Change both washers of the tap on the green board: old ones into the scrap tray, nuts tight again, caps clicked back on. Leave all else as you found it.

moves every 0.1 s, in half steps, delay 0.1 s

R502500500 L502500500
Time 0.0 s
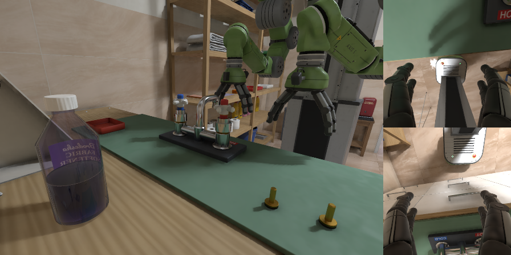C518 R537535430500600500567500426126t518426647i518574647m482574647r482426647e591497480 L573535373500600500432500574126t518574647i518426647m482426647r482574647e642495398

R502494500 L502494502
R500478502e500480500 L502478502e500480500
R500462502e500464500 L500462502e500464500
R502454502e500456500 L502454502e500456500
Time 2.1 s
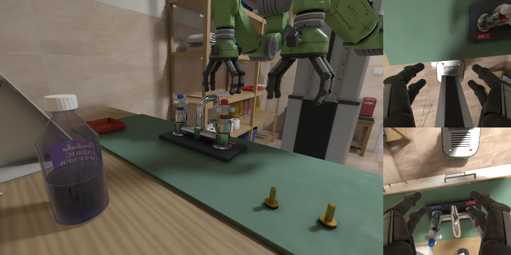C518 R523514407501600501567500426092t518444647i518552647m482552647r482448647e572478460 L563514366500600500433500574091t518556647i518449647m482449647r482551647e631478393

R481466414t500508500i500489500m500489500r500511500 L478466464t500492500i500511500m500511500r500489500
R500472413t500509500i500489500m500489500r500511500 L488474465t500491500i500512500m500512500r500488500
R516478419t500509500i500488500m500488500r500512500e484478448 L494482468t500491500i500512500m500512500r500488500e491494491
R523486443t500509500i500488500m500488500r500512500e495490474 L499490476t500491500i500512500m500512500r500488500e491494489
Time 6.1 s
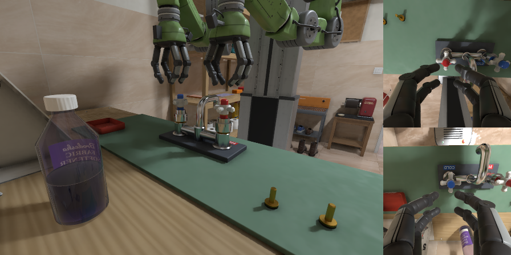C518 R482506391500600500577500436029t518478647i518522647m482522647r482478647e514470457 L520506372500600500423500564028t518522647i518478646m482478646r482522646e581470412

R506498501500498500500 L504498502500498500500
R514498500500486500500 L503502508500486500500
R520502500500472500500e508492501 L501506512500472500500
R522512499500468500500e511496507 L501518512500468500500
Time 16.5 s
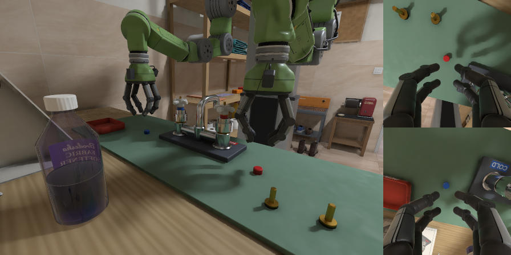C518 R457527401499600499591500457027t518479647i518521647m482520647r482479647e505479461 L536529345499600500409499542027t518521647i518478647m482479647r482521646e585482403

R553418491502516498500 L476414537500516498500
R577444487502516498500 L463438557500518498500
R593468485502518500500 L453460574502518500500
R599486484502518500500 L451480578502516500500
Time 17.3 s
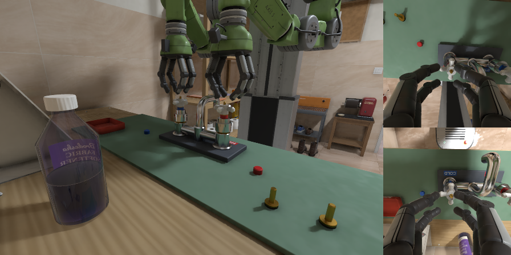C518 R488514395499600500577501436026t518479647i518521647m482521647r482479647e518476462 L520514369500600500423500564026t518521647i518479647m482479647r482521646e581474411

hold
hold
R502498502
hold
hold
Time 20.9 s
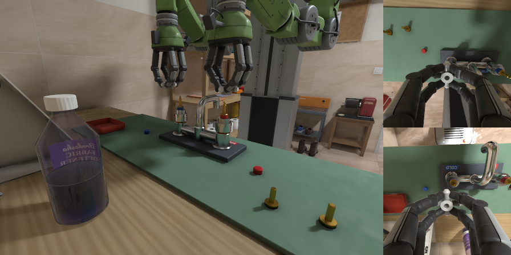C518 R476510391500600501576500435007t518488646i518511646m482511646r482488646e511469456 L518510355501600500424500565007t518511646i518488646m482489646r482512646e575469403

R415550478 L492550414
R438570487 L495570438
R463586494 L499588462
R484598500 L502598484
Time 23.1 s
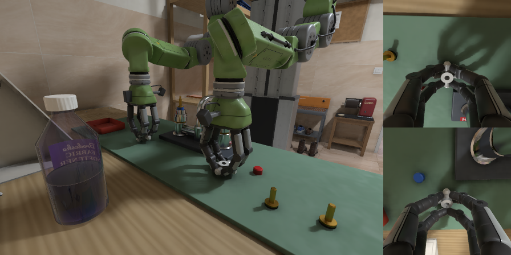C518 R460548387499600500576500435008t519487646i518511646m482505644r482494644e503484451 L516550340500600500424500565008t518512647i518488647m482488646r482513647e571483394

R502500504t500499500i500501500m500501500r500498500 Lt500501500i500498500m500499500r500501500
Rt500498499i500502499m500502499r500498500 Lt500501499i500498499m500498499r500502499
Rt500498500i500502500m500502500r500498500 Lt500502500i500498500m500498500r500502500
Rt500493500i500508500m500510501r500491501 Lt500503500i500498500m500497500r500503500
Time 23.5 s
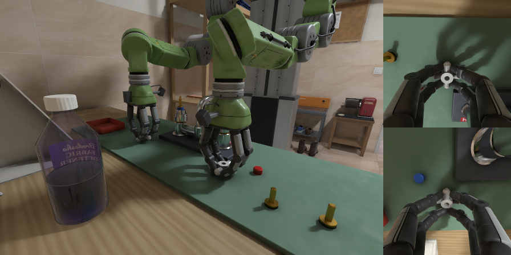C518 R460548387500600500576500435013t519485646i518514646m482508644r482491644e503484452 L516550339500600500424500565013t518514646i518485646m482486646r482515646e571483394

Rm500511502r500490502 Lt500502500m500498500r500501500
Rt500496500m500510502r500491502 Lr500501500
R502498502m500506501r500494501 L502498504t500501500i500499500m500499500
Rm500504501r500497501
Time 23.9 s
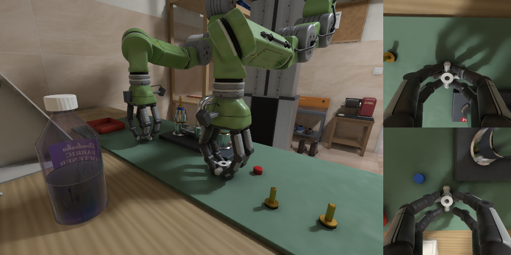C518 R460548387500600500576500435025t519479646i518521646m482518646r482482646e503484452 L516550340500600500424500565016t518516646i518484647m482484646r482516646e571483394

hold
hold
Rr500499500
L502498502
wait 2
R502486502500502500500t500497500i500503500m500503500r500497500 L502490502
R502470502500508500500t500492500i500508500m500508500r500492500 L502478502t500503500i500497500m500497500r500503500
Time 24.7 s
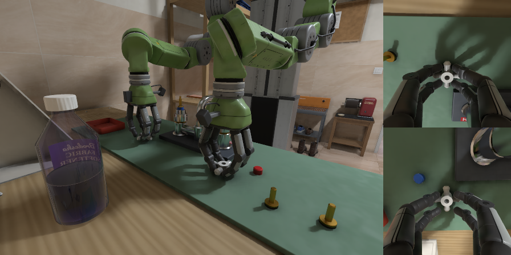C518 R461547387500600500576500435027t519479646i518521647m482521647r482479646e504484452 L516549340500600500424500565017t518517646i518483647m482484646r482516646e571483394

R502452502500528500500i500507500r500493500 L502462502500502500500t500509500i500491500m500491500r500509500
R502442502500548500500 L502448504500506500500t500511500i500489500m500488500r500512500
R500434502500556500500 L502434502500512500500i500491500
R502430504500558500500 L502426504500516500500
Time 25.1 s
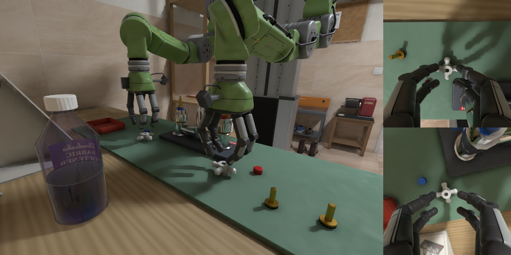C518 R461535387500600500552500415041t519472646i518528647m482528647r482472646e503481451 L516538340500600500428500569038t518527646i518474647m482473646r482527646e572479395

R508430503500558500500 L503424506500516500500m500498500r500502500
R517432504500558500500 L501424510502516500500
R529440511502556500500 L503430522502516498500
R542446513502556500500 L506438535500516498500
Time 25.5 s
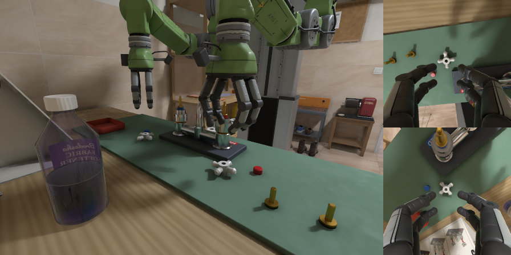C518 R463522388499600499516500401041t519471646i518528647m482529647r482472646e504478451 L516524341499600500436500576041t518528646i518472647m482471646r482528646e572474395

R554460516500556498500 L509450553500516500500
R563474519500558498500 L510464567502516500500
R569488522502558500500 L511480573502516498500
R569496520502556500500 L509492575502516498500
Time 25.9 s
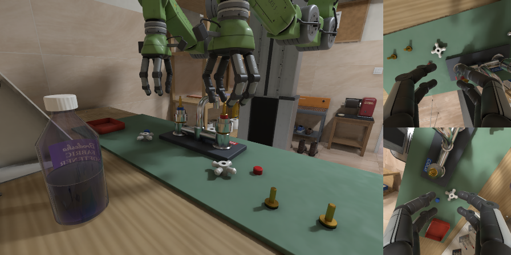C518 R477514392499600499467499406041t519471646i518528647m482529647r482472646e511478456 L518514355499600499447500585041t518528646i518472647m482471646r482528646e576470404

R560500517502556498500 L506500570502516498500
R550500514502556498500 L507502560500516498500
R538502512502558498500 L505502544502516500500
R523500507500554500500 L503500528502516500500e505508509
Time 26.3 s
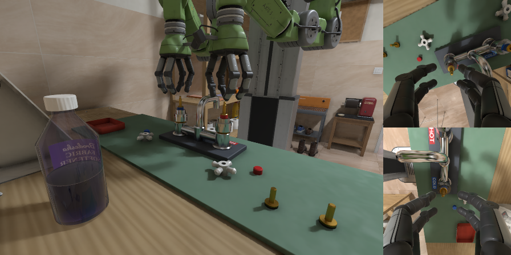C518 R488514395500600500430500429041t519471646i518528647m482529647r482472646e517479461 L520514368499600499458500591041t518528646i518472647m482471646r482528646e581471411

R512500503500532500500
R504500502
L500500502
R500500502500500500500
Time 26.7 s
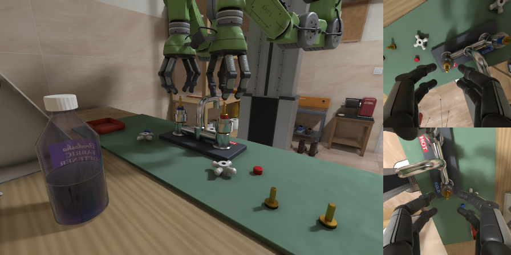C518 R489514395500600500420500440041t519471646i518528647m482529647r482472646e517479461 L519514369500600500461500592041t518528646i518472647m482471646r482528646e581472412

hold
R502500504 L502500504
R502510504 L502510502
R500526502e500510504 L502526502
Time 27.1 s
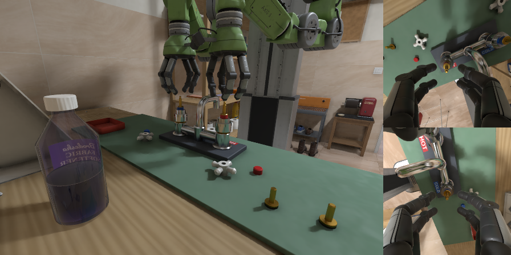C518 R489515395500600500420500440041t519471646i518528647m482529647r482472646e518481461 L520515369500600500461500592041t518528646i518472647m482471646r482528646e581472412

R500546500e503518508 L502546502e500510500
R502560502 L502560502500502500500
R502562502 L500562502
R500558502t500502500i500497500m500497500r500502500 L500558502t500498500i500503500m500502500r500497500
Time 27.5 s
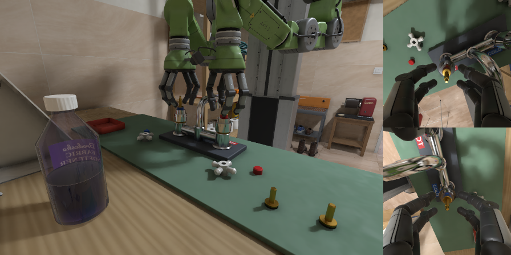C518 R489527395500600501420500440041t519471646i518528647m482529647r482472646e518487463 L520527369500600500462500592041t518528646i518472647m482471646r482528646e582477413

R500542502t500508500i500492500m500492500r500508500 L502542502t500492500i500509500m500508500r500492500
R502524502t500509500i500492500m500492500r500508500 L502524502t500497500i500502500m500503500r500498500
R502510504t500507498i500489497m500489497r500511497 L502510502t500492498i500512497m500512497r500488497
Rt500515494i500477491m500477491r500523491 Lt500483494i500525490m500525491r500475491
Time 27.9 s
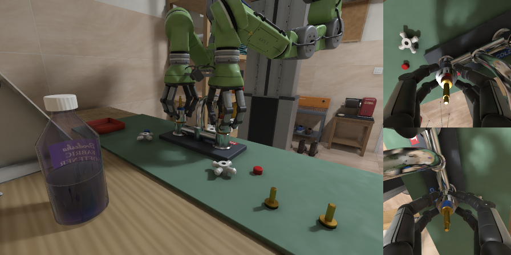C518 R489534395500600500420500440028t519478646i518522647m482522647r482478646e518491463 L520534369500600500462500592031t518523646i518476647m482476646r482524646e583480413

Rt500523489i500464482m500466482r500534483 Lt500474488i500537481m500536482r500463482
Ri500466483m500468484r500531485 Lt500481492i500528487m500526488r500474488
Rt499524489i500463480m500467482r500532483 Lm500525489r500475489
Rm500468483 Lt499481491i500531485m500528486r500472486
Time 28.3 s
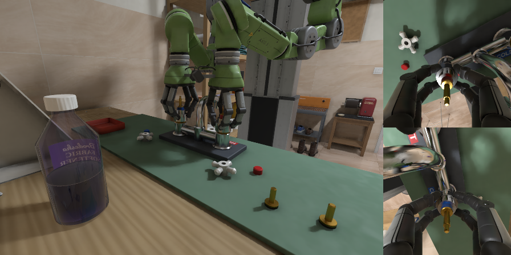C518 R489534395500600500420500440023t520481645i518520646m482517645r482482645e519491464 L520534369500600500462500592022t519518645i518481645m482482645r482518645e583480413

Lt499478490i500534483m500531484r500469484
Ri500465481 Lt499484493i500526488m500524489r500476489
Lt499485494i500525489m500522490r500477490
Lt499482493i500529487m500526488r500474488
R502496502500474500500 L500498502500472500500t499485494i500525489m500522490r500477490
R502496502500426500500 L500498502500424500500
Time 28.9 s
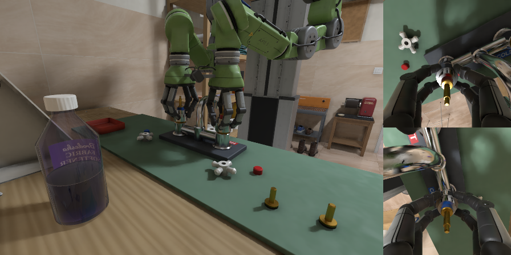C518 R489534395500600500422500437022t520482645i518519645m482517645r482482645e519491464 L520534369500600500459500591021t519518645i518481645m482482645r482518645e583481413

R502496502500394500500e500474504 L500496502500392500500t499483493i500527488m500524489r500475489e493532495
R502496502500382500500 L500498502500382500500t499481491i500530485m500528486r500472486
R502496504500380500500 L500498502500382500500t499478490i500534483m500531484r500468484
R502496504500380500500 L500498502500382500500t499477489i501535481m501533483r501467482
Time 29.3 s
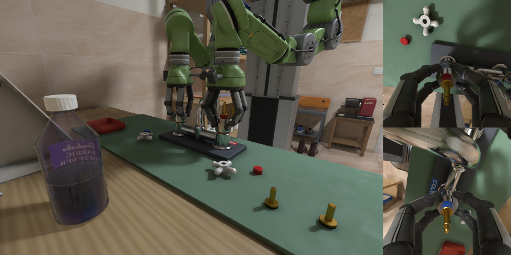C518 R489534395500600500489500401021t520482645i518520645m482517645r482483645e519486465 L520534369500600500406500535021t519518645i518481645m482482645r482518645e582487412

R502496504500382500500 L502498502500380500500
R502496504500382500500 L502496502498380500500i501535481r501467482
R502496504500380500500 L502496502500382498500
R502496504500380500500e500474500 L502498502500382500500
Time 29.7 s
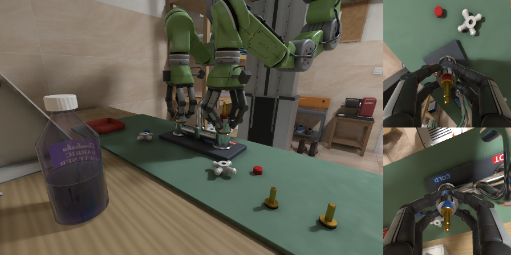C518 R489534395500600500562500422021t520482645i518520645m482517645r482483645e519484465 L520534369499600500409500458021t520518645i518481645m482483645r482518645e582490412

R501496506500382500500 L502498502500382500500
R501496506500382500500i501464480m501468483r501532483 L502498502500382500500
R501498506500380502500i501464480m501468483r501531483 L502498502500380500500
R501498506500380502500i501464480m501468483r501532483e500494500 L502498502500382498500e496502497
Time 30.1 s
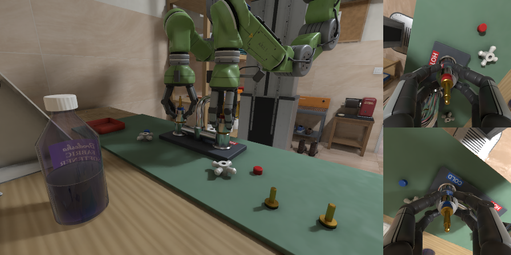C518 R489534395500600500599500512021t520482645i518519645m482517645r482483645e520478466 L519534369499600500488500401021t520518645i518481645m482483645r482518645e580495411

R499498506500380500500i501464480m501468483r501532483 L502498502500382498500
R498498504500382500500i501464480m501469483r501532483e498498496 L502498504500382500500e498500498
R498498504500382502500i501464480m502469483r502532483e498506496 L502498504500382500500i501535481m501532482r501467482e500498498
R498498504500380502500i502464480m502468483r502532483e498506496 L502498504500382500500i501535481m501532483r501467482e500496498
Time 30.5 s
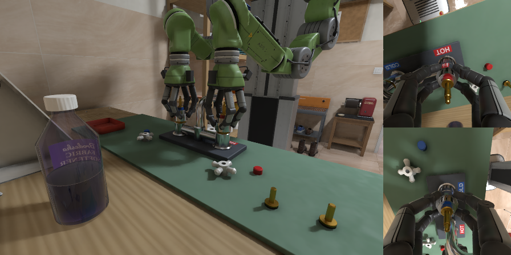C518 R489534395500600500553500585021t520482645i518519645m482517645r482483645e520478466 L519534369500600500570500428021t520518645i518481645m482483645r482518645e580495411

R498498504500380500500i502464480m502469483r502532483 L502498504500382500500t498478489i501535481m501532483r501467482
R498498504500380500500i502464480m502469483r502532483e498498496 L502498504500382500500i501535481m501532483r501467482e498502496
R498498502500380500500i502464480m502469483r502532483e498506496 L502498504502382500500i501535481m502532482r501467482e500494500
R498498502500382500500t497522489i502464480m502469483r502532483 L502498504500382500500i502535481m502533482r502467482
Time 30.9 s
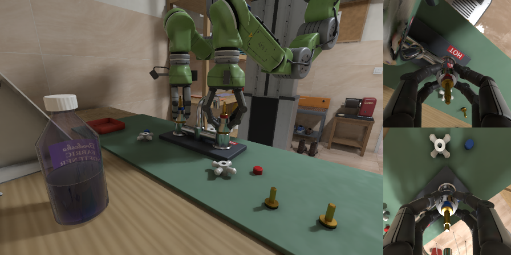C518 R489534395500600500465500594021t520482645i518519645m482517645r482483645e519479466 L520534369500600500599500510021t520518645i518481645m482483645r482518645e580494411

R498498502498382500500t499511495i501480492m501483493r501517493e500496498 L502498504500382500500t499488496i501519493m501518493r501482493
R498498502498382500500t501500500i500499500m500499500r500501500e498502498 L500498504500382502500t501500500i500501500m500501500r500499500e498502498
R500498502500408500500t500499500i500501500m500501500r500499500 L500498504500408500500t500501500i500499500m500499500r500501500
R500498500500456500500t500499500i500501500m500502500r500499500 L500500504500456500500t500501500i500499500m500499500r500501500
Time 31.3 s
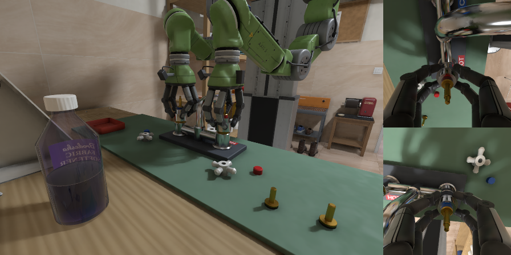C518 R489534395500600500406500534024t521481645i518521646m482518645r482481645e519478466 L520534369500600500556500583024t520519645i518480646m482481645r482519646e580495411

R500498502500516500500t499498500i500501500m500502500r500499500 L500500504500516500500t499502499i500499499m500499499r500501499
R500498502500574500500t500498500i500501500m500502500r500499500 L500498502500574500500t500502500i500498500m500499500r500502500
R500500502500608502500t499494500i500505500m500506500r500494500 L500498502500608500500t499506500i500495500m500494500r500506500
R500500502500618502500t498493501i500506500m500508501r500493501 L502500502500618500500t499508501i500495501m500493501r500507501
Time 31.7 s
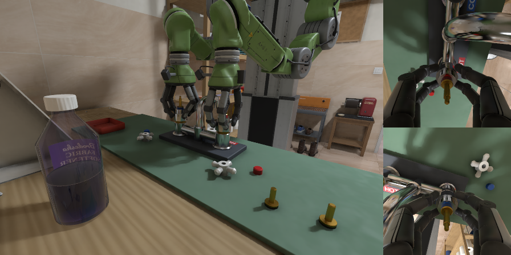C518 R489534395500600500418500557029t520478645i518523646m482522646r482478646e519480465 L520534369500600500575500566029t520522645i518477646m482478645r482522645e580494411

R502498502500618500500i500504500r500493501 L502498502500618500500t499506501r500507501
R502498502500618500500t499498501m500503501r500497501 L502498502500618500500t499502501m500497501r500503501
R502498502500618500500 L500498502500618500500i500499500
R502500502500618500500 L500500502500618500500
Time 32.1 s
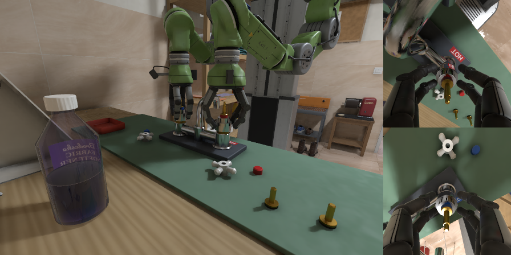C518 R489534395500600500494500600040t519472646i518527646m482528646r482471647e519484465 L520534369500600500598500481039t518528646i518473647m482472646r482529646e581491412

R500500502500618502500 L502500502500618500500
R500498502500618500500 L502498502500618500500
R502498502500618500500 L502498502500618500500
R502498500500616500500 L502498502500616500500
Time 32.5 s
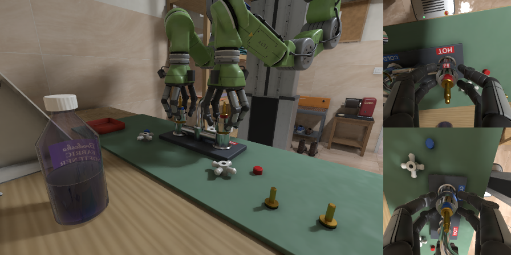C518 R489534395500600500575500567040t519472646i518527646m482528647r482472647e519489464 L520534369500600500546500411039t518528646i518472646m482472647r482528647e582487412

R502500502500618500500 L500498502500618500500
R500500502500618500500 L502500502498618500500
R500500502500618500500 L502498502498618500500
R502498502500616500500 L502498502500618500500
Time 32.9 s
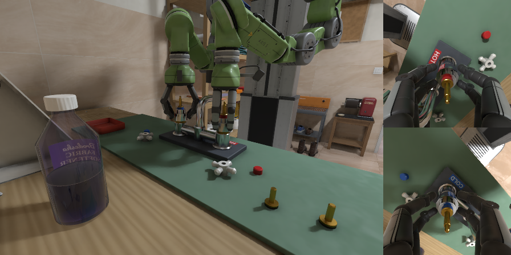C518 R489534395500600500599500483040t519472646i518527646m482528647r482472647e518493463 L520534369500600500459500409039t518528646i518472646m482472647r482528647e582483413

R502498502500616500500 L500498502500616500500
R502498502500618500500 L500498502500616500500
R500498500500618500500 L502498502500618500500e502474500
R500500500500618500500 L502500502500618500500e502484500
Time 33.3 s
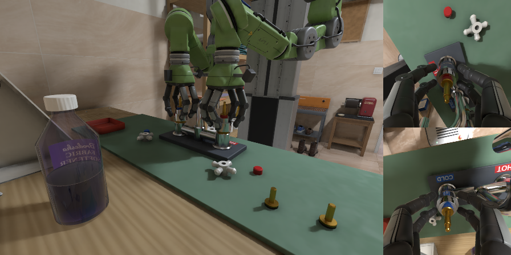C518 R489534395500600500548500412040t519472646i518527646m482528647r482472647e518497462 L520534369500600500403500475039t518528646i518472646m482472647r482528647e583479413

R502500502500616500500e497510494 L500498502500618502500e500498498
R502498502500616500500 L502498502500618500500
R502498504500618500500t500504500i500496500m500495500r500505500 L502498502500616500500t500495500i500505500m500505500r500495500e498498498
R500500504500618500500 L502500502500618500500
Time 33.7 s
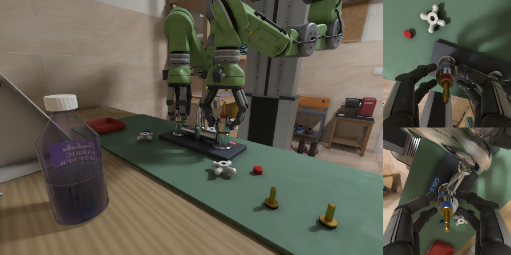C518 R489534395500600500461500408039t519472646i518527646m482528647r482472647e517499461 L520534369500600500420500560039t518527646i518472646m482472647r482528647e583478413

R500498502498590500500t500504500m500495500r500505500 L500498502500592500500m500505500r500495500
R502498500498542500500t500504500i500496500m500495500r500505500 L500498502500542500500t500496500i500505500m500505500r500495500
R502498502t500504500m500495500r500505500 L502500502500510500500t500496500m500505500r500495500
R500498502500500500500t500504500i500496500 L502498502t500491497i500513496m500513496r500487496
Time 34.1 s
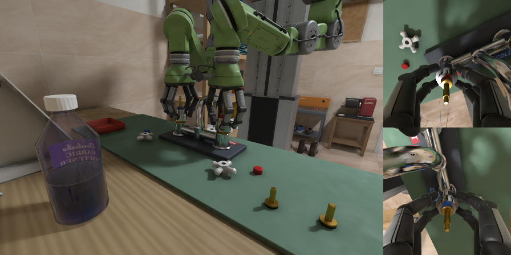C518 R489534395500600500420500440030t519478646i518523646m482522647r482478647e517499461 L520534369500600500461500592028t518522646i518478647m482478647r482522647e583477413

Rt500504499i500494499m500493498r500507498 Lt500484494i500523491m500523491r500478491
R502498502500474500500t500514494i500479492m500479491r500521491 L500498502500472502500t500484493i500524489m500523490r500478490e498516498
R502498502500426500500t500523489i500467484m500467483r500533483 L500498502500426502500t500486494i500521491m500519492r500482492
R502498502500392500500i500469485m500470485r500530485 L502496502500394500500m500519492
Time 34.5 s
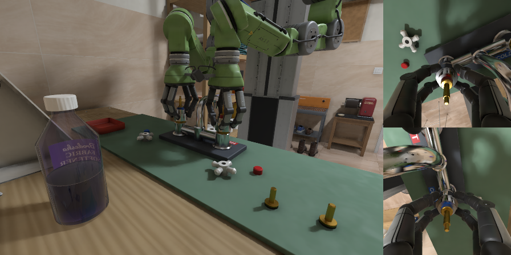C518 R489534395500600500425500434025t519480646i518521646m482519646r482481646e517499461 L520534369500600500454500589023t519519646i518480646m482481646r482518645e583478413

R502496502500382500500t499519492i500472487m500472486r500528487 L500496502500382500500t499486494i500523490m500521491r500479491
R502496504500382500500m500473487r500527488 L500496502500382500500t499484493i500526488m500524489r500476489
R502496504500382500500t498517493i500473488r500526488 L502496502500382500500t499483492i500527487m500526488r500475488
R502496504500382500500m500474488 L502496502500382500500
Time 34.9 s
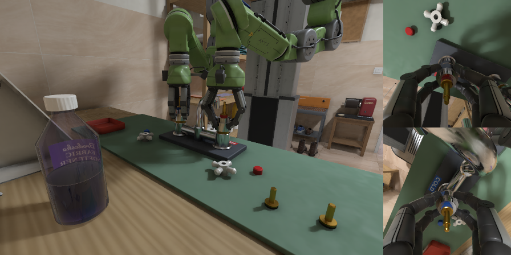C518 R489534395500600500501500400022t520482645i518520645m482517645r482483645e518496462 L520534369500600500403500524022t519518645i518481645m482482645r482518645e583483413

R502496504500382500500i500474488r500524489 L502496502498382500500t499483493i500526488m500525488
R502496504500382500500 L502496502500382498500
R502496504500382500500t499516494i500475489m500475489 L502496502500382500500
R502496504500384500500r500523490 L502496502500382500500
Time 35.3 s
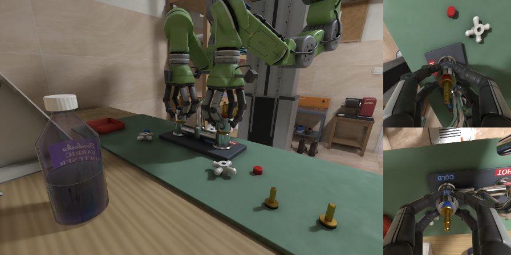C518 R489534395500600500585500448022t519482645i518520645m482517646r482483645e518491463 L519534369500600500428500430021t519518645i518481645m482482645r482518645e582488412

R501496506500382500500m500476489 L502496502500382500500
R501496506500382500500i500476489 L502496502500382500500
R501496506500382502500t499514494i501477490m501477490r501521491 L502496502500382500500
R500496504498382502500i501478491m501479490 L502496502500382498500e493508495
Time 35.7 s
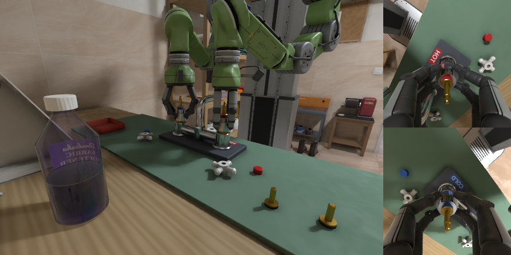C518 R489534395500600500594499534022t520482645i518520645m482518646r482482645e519487464 L519534369499600500510500400021t519518645i518481645m482482645r482518645e581493412

R498498504500382500500t498513495i501479492m501479491r501520492 L502496504500382500500
R498496504500382500500i501480492m501480491r501519492 L502496504500382500500
R498496504500382500500i501480492m501480492 L502496504502382500500
R498498504500382500500t499513495i501480492m501480492r501519493 L502496504500380500500
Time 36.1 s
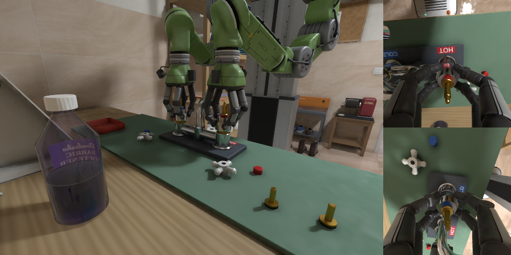C518 R489534395500600500532500595022t519481646i518520646m482518646r482482645e519483465 L519534369500600500584500446021t519518645i518481645m482482645r482518645e580496411

R498498504498382500500t499512495i501480492m501480492r501518493 L502496504500382500500
R498498504498382500500i501480492m501480492r501518493 L502498504500382500500
R498498502500382502500i501481492m501481492r501518493 L502498504500382500500i501526488m501525489r501476489
R498498502500382502500t499506498i500490497m501490497r501509497e500492498 L500496504500384500500t499492497i501514495m501513495r501487495
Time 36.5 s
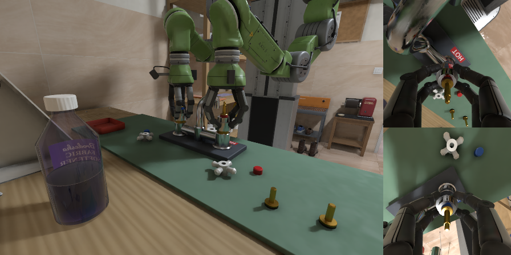C518 R489534395501600500455500589022t519481646i518520645m482518646r482482646e519480466 L520534369500600500598500522021t519518645i518481645m482482645r482518645e579498410

R500498502500382500500t500501500i500500501m500500501r500501500 L500498504500382502500t500501500i500501500m500501500r500500501
R500498502500410500500t500499500i500501500m500501500r500499500 L500498504500408502500i500499500m500499500r500501500
R500498502500458500500t500499500i500501500m500501500r500499500 L500498504502458500500t500501500i500499500m500499500r500501500
R500500502500516500500t500498499i500501499m500502499r500499499 L500498504500518500500t500501500i500499500m500499500r500501500
